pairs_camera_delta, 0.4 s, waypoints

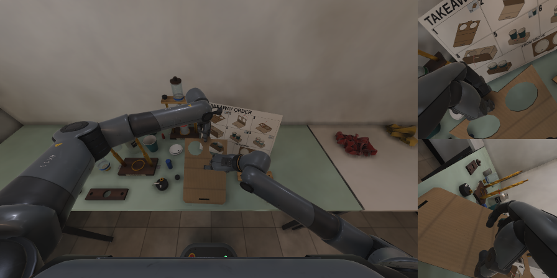R 38 128 641, -10 24 96, -98 -17 -6, 29, tips 17 15 108, 27 77 109, 6 44 75, -13 40 67. L -15 -1 687, 0 94 35, -14 35 -93, 0, tips 16 -41 123, 24 -55 124, 6 -54 123, -14 -42 57. Base. Head 0 49. Camera 1527, 0 -66 -75

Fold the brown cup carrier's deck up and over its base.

R: position x=+56 y=+84 z=+6 rotation rx=-13.6 ry=-4.8 rz=-3.3 grip=+1 thumb thumb_x=+0 thumb_y=+0 thumb_z=+0 index index_x=+0 index_y=+0 index_z=+0 middle middle_x=+0 middle_y=+0 middle_z=+0 ring ring_x=+0 ring_y=+0 ring_z=+0 | L: position x=+0 y=+0 z=+0 rotation rx=+0.1 ry=+0.0 rz=+0.0 thumb thumb_x=+1 thumb_y=-13 thumb_z=-5 index index_x=-1 index_y=+8 index_z=-3 middle middle_x=+0 middle_y=+6 middle_z=-3 ring ring_x=+0 ring_y=+1 ring_z=+0 | base forward=+0 left=+0 turn_left=+0.0
